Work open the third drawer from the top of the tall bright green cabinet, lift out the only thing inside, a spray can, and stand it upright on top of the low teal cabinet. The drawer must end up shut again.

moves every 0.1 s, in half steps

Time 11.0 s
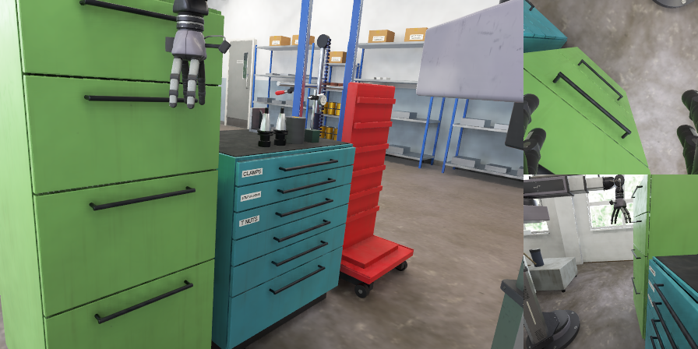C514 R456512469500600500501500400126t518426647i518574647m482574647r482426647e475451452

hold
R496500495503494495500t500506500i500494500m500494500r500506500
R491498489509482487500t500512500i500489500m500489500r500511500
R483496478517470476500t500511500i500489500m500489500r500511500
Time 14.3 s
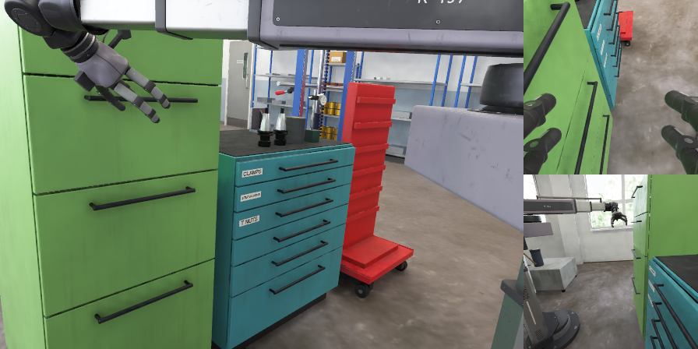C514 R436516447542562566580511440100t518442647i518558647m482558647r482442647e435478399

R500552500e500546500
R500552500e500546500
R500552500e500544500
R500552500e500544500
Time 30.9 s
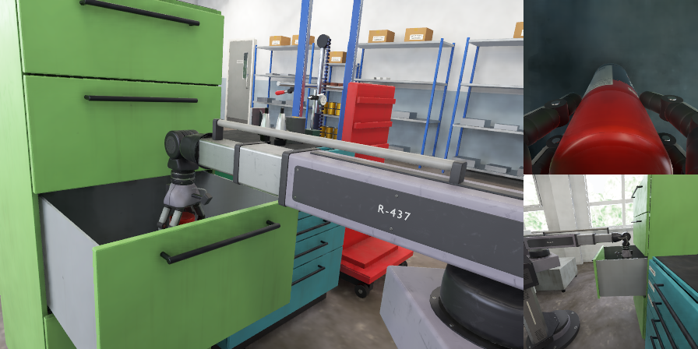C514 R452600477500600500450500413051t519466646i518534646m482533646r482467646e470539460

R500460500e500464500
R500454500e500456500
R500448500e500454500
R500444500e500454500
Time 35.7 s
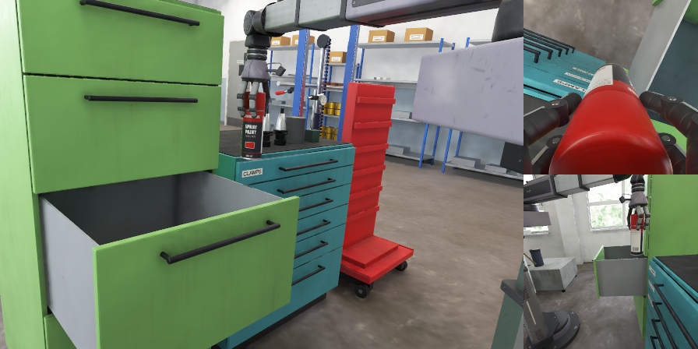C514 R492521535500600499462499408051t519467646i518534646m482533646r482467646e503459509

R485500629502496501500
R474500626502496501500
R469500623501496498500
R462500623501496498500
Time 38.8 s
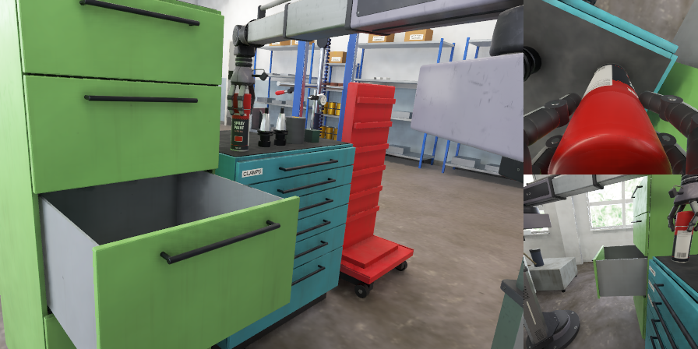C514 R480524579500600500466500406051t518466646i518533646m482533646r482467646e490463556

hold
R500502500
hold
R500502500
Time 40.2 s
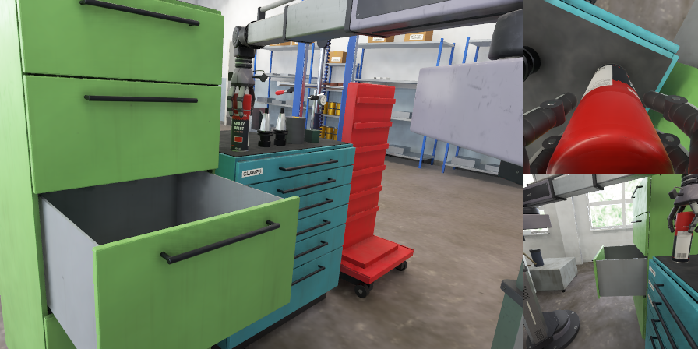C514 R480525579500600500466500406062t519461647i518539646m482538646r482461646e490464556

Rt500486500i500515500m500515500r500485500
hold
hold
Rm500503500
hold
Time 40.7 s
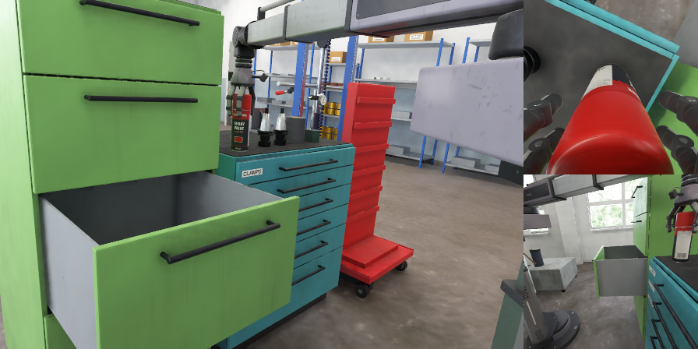C514 R480525579500600500466500406088t519448647i518552646m482552646r482448646e490464556

hold
R500500500500500503500
R496498502505500511500
R494496501508500520500
R497494500509500526500
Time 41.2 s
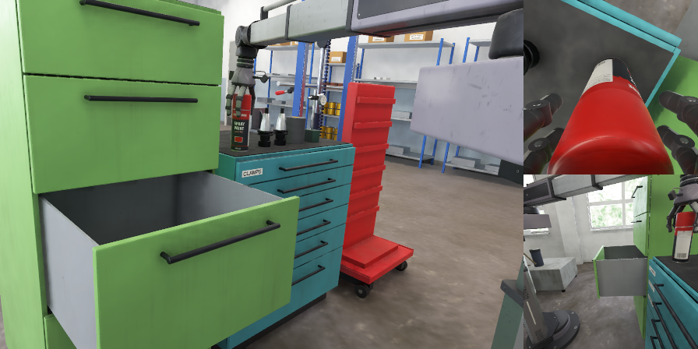C514 R480525579495600503466501406088t519448647i518552646m482552646r482448646e494463554

R510492497511500530500
R545488485510500527500
R581488469508498520500
R602494452505492506500
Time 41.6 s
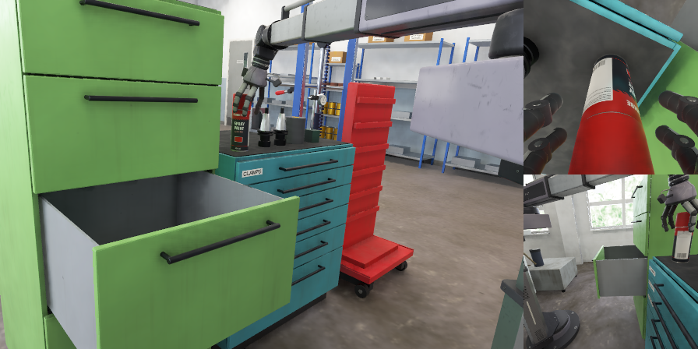C514 R488523576475596510466500406088t519448647i518552646m482552646r482448646e512463547

R607504436503486495500
R599506418504482488500
R588506403503478485500
R569506389503476482500
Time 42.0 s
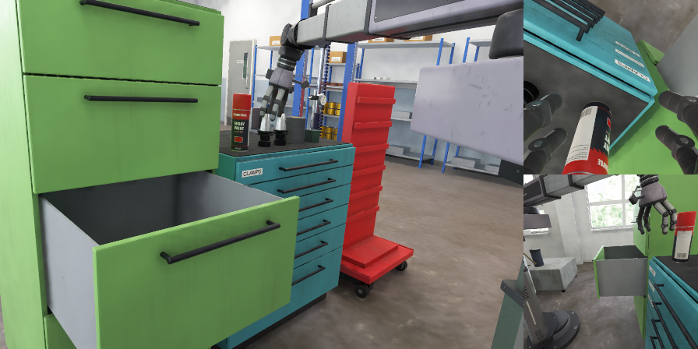C514 R509523560479597510479505402088t519448647i518552646m482552646r482448646e528463530

R555508377504474481500
R538506370504474481500
R525504368504476481500
R511502366504476481500
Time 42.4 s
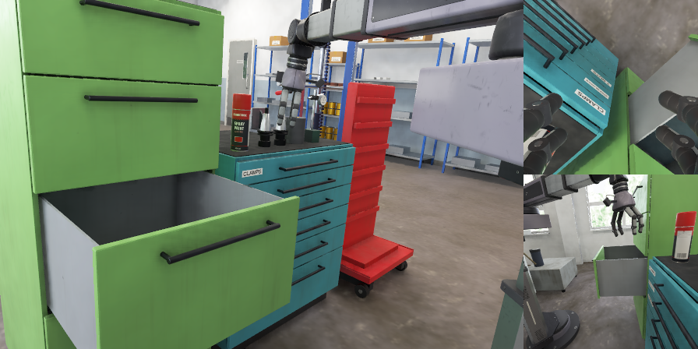C514 R518525532491599510498510401088t519448647i518552646m482552646r482448646e531464502

R503500367503476482500
R493500368502476484500
R485500369502478484500
R478500365502480484500
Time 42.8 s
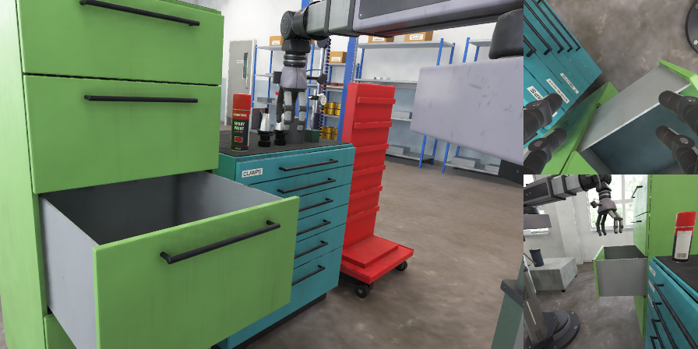C514 R517525504502599512517511402088t519448647i518552646m482552646r482448646e526464474

R473498366503480485500
R468498369502480487500
R463498369502480487500
R460498373502482487500
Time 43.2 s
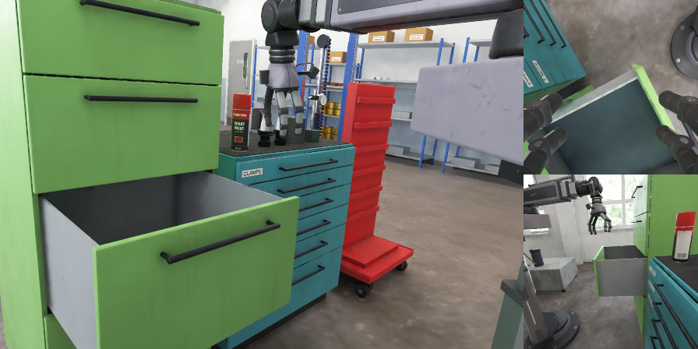C514 R511524476510598515532511406088t519448647i518552646m482552646r482448646e518464446

R451498375501482488500
R437496385501482488500
R424494390501482488500
R420494395501484488500
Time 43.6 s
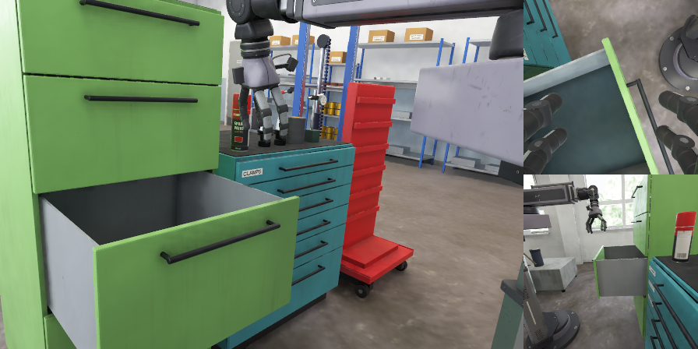C514 R498523451517597519545509411088t519448647i518552646m482552646r482448646e506464422

R420496387500484490500
R429496386501486491500
R435496381501486491500
R446496379501486491500
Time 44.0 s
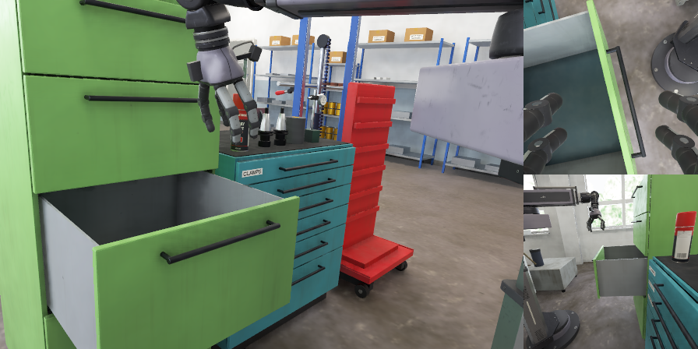C514 R483522426523595523556507417088t519448647i518552646m482552646r482448646e491463401

R452496373500486490500
R462496370500486490500
R466496371500486490500
R458496370500486490500
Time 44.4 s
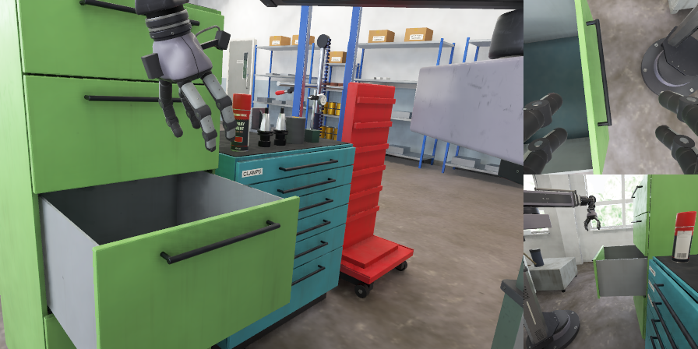C514 R475520403526593527564504423088t519448647i518552646m482552646r482448646e482463377

R448496383500488490500
R450496408500490493500
R462498436498492496500
R480500466
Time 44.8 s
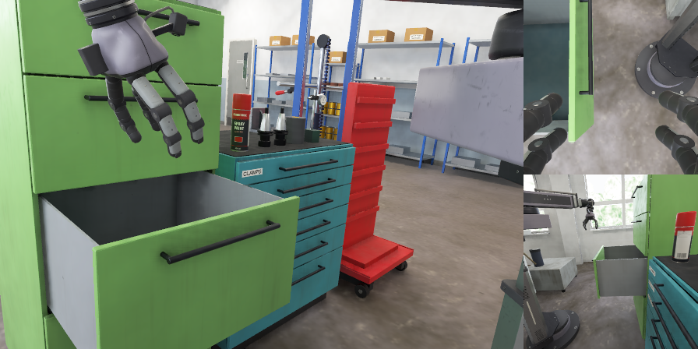C514 R465519379530590531571501430088t519448647i518552646m482552646r482448646e472464359

R494500491498500499500
R499500502
hold
hold
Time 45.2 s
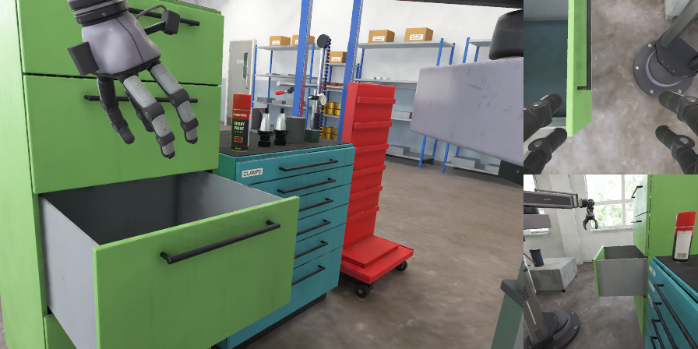C514 R464519377530590531571500430088t519448647i518552646m482552646r482448646e471464358

hold
R500504500
R500510500e502510501
R500520500e502520501
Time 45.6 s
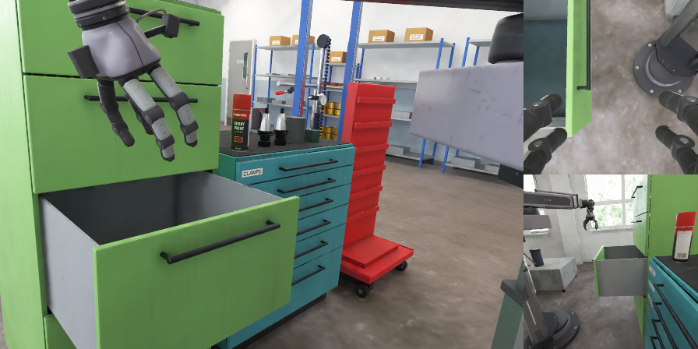C514 R464521378530590530571500430088t519448647i518552646m482552646r482448646e471465358

R500532500e502532501
R500544500e502542501
R500552500e503546502
R500558500e507546505
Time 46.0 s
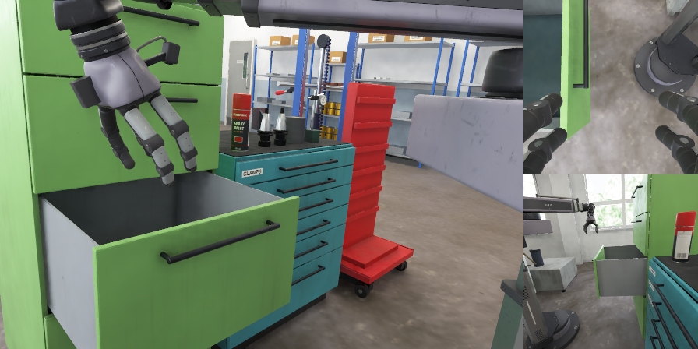C514 R464530378530591530571500430088t519448647i518552646m482552646r482448646e471473358

R500556500e505544503
R500556500e503544502
R500556500e502544501
R500558500e502544501
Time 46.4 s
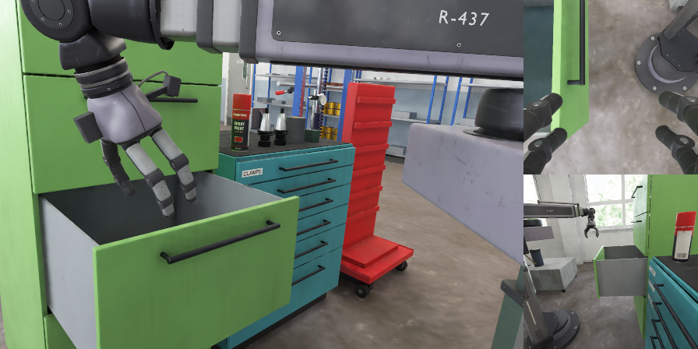C514 R464539378529591529571500430088t519448647i518552646m482552646r482448646e471483359

R500556500e502544501
R500556500e500546500
R500554500e500546500
R498556499e502544501
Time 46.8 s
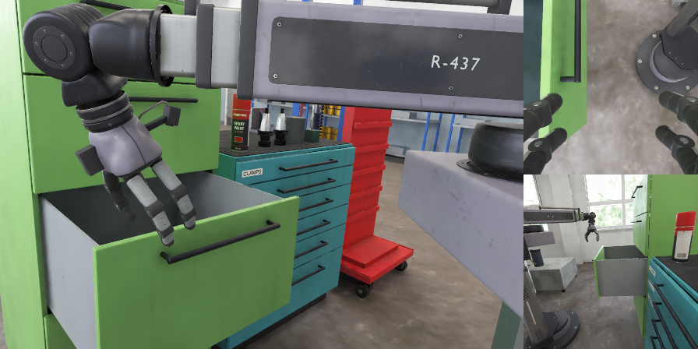C514 R464550378529591529571500430088t519448647i518552646m482552646r482448646e471493359

R498556499e502546501
R500556500e502544501
R500556500e502544501
R500554500e502544501
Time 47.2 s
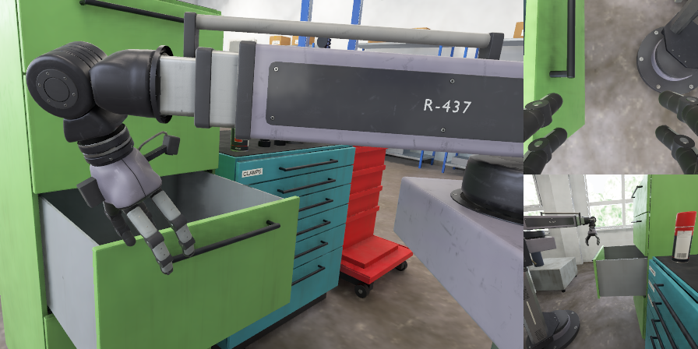C514 R464559378529591529571500430088t519448647i518552646m482552646r482448646e471503359

R500554500e500546500
R500554500e502544501
R500554500e502546501
R500546500e498544499
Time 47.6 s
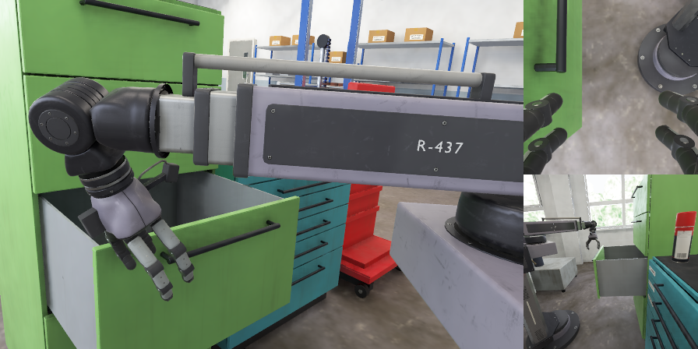C514 R464570378529591529571500430088t519448647i518552646m482552646r482448646e471513359

R500536500e498538496
R500520500e498522499
hold
hold
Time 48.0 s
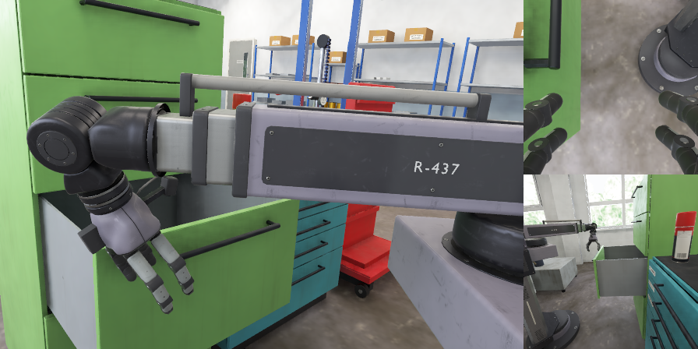C514 R464574378530590530571500430088t519448647i518552646m482552646r482448646e471518358

hold
hold
R490500510
R478500521
R465500532
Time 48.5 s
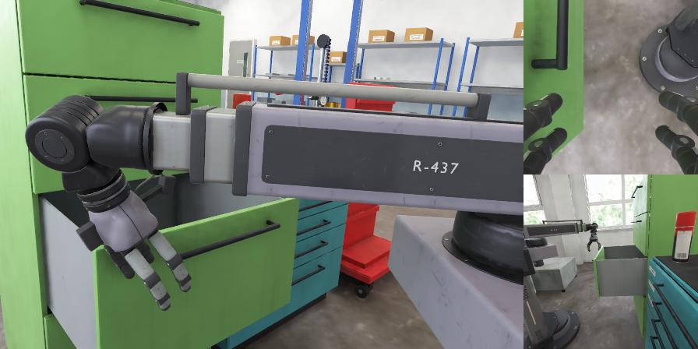C514 R462573380530590530571500430088t519448647i518552646m482552646r482448646e469518360

R460500540
R445500554
R433502568r500496500
R422502575500500503500r500494499
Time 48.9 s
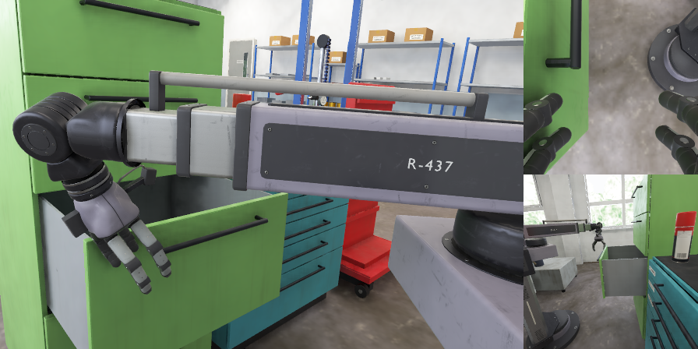C514 R452573390530591531571500430088t519448647i518552646m482552646r482452647e458518369

R420500578
R418500582503500502500r500493499
R417500583503498502500
R419500580503498502500r500492499
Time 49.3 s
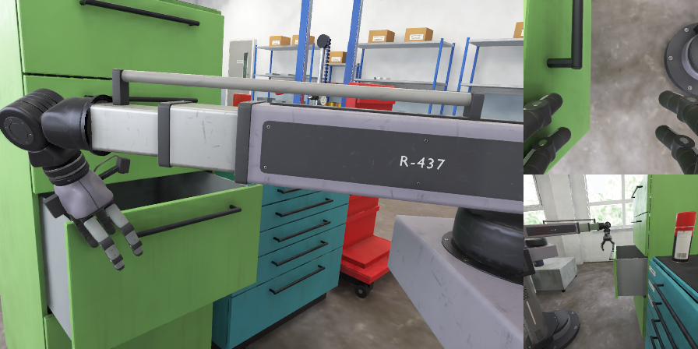C514 R435574407528591532572502431088t519448647i518552646m482552646r482452647e443518382

R419500580502500504500r500491498
R418500582502500504500r500490498
R420500578503500502500r500489498
R426498573r500488498
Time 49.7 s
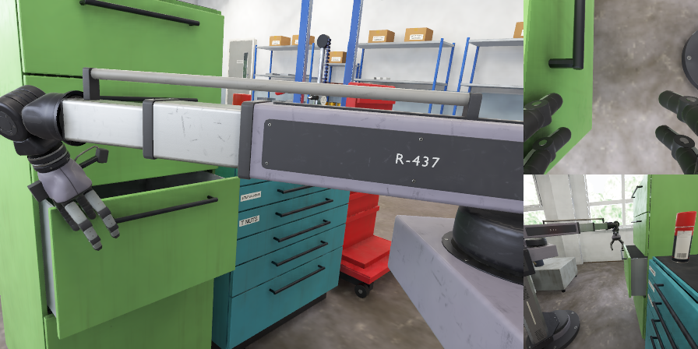C514 R419573423527591533573504431088t519448647i518552646m482552646r482451647e427518396

R435500564r500488498
R447500551r500489498
R458500539
R472500526
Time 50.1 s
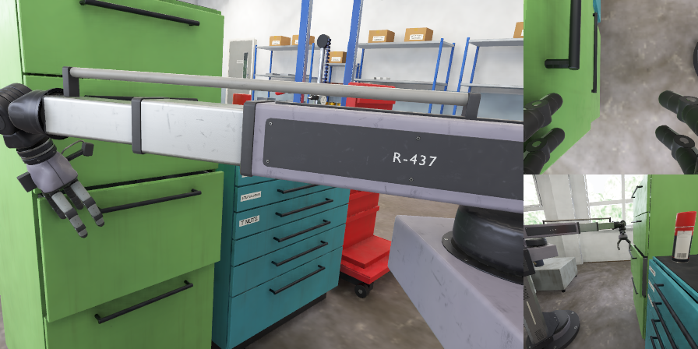C514 R407573434527590534573504431088t519448647i518552646m482552646r482445646e415518406

R479500519r500494499
R484500516
R486500512r500496499
R493500507r500497500
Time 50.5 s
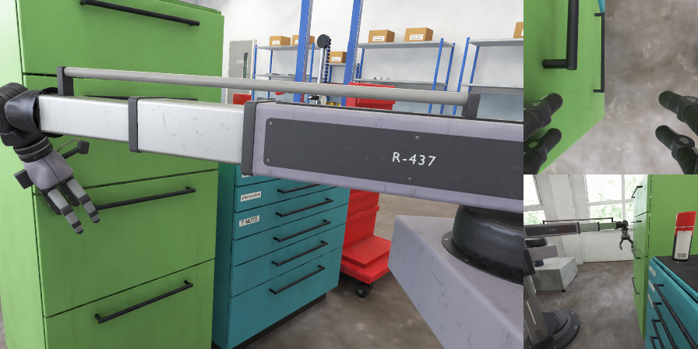C514 R404573438526590534573505431088t519448647i518552646m482552646r482442646e411518409

Rr500502500
Rr500502500
Rr500502500
R501500498r500502501
R511500488r500502501
R525500476
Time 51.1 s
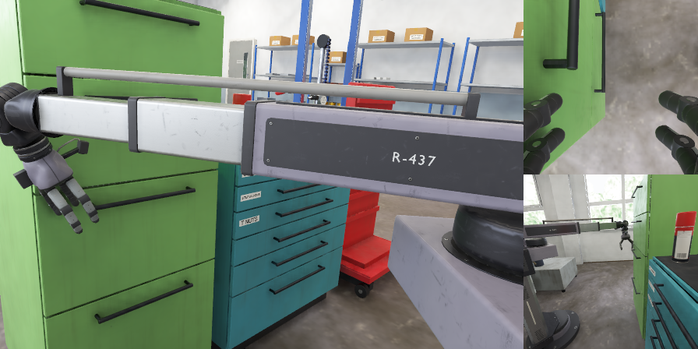C514 R404574437526590534573505431088t519448647i518552646m482552646r482446647e412518409

R539500462r500502500
R548500453
R553500447
R553500447
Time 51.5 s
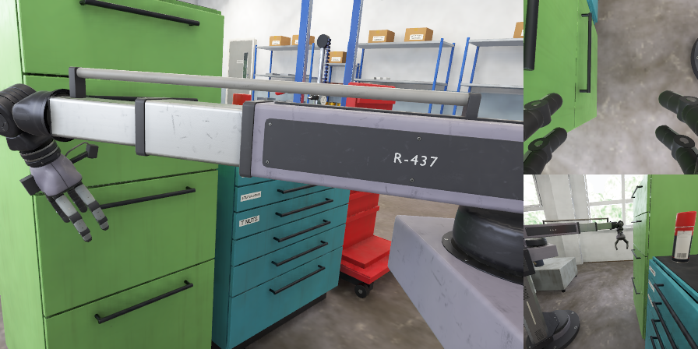C514 R412573429526590534572505431088t519448647i518552646m482552646r482448647e422518400

R544500455
R531500470
R514500483
R505500493
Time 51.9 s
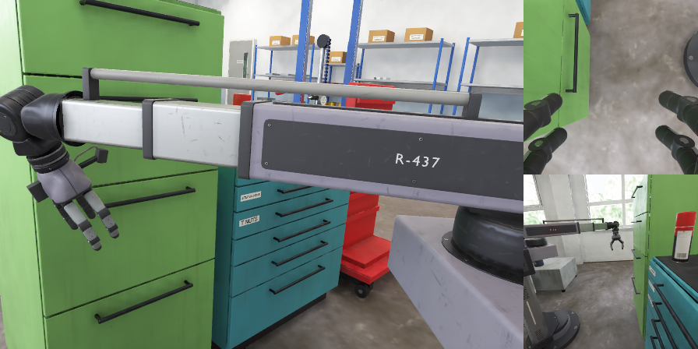C514 R421573421526590534573505431088t519448647i518552646m482552646r482448647e429518394

hold
hold
hold
hold
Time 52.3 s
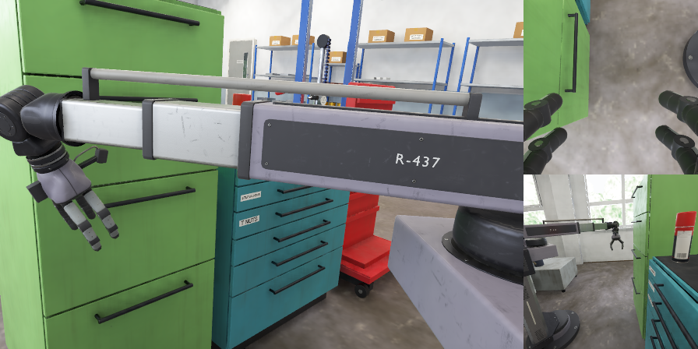C514 R421573421526590534572505431088t519448647i518552646m482552646r482448647e429518394

hold
hold
hold
hold
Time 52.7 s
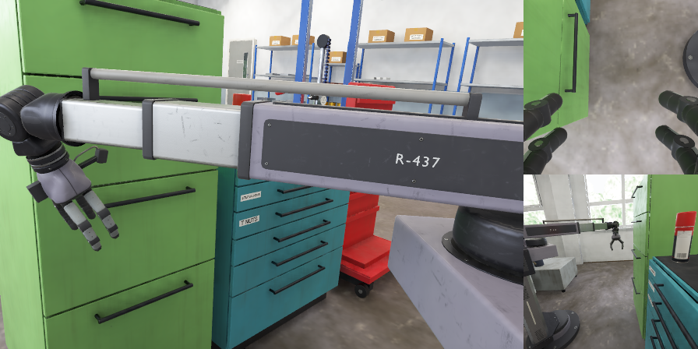C514 R421573421526590534572505431088t519448647i518552646m482552646r482448647e429518394

hold
hold
hold
hold
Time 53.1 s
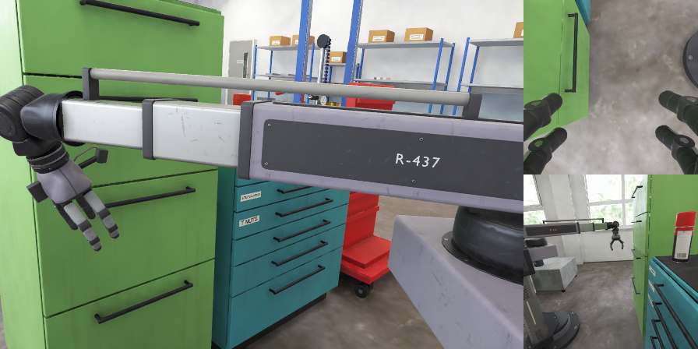C514 R421573421526590534572505431088t519448647i518552646m482552646r482448647e429518394

done
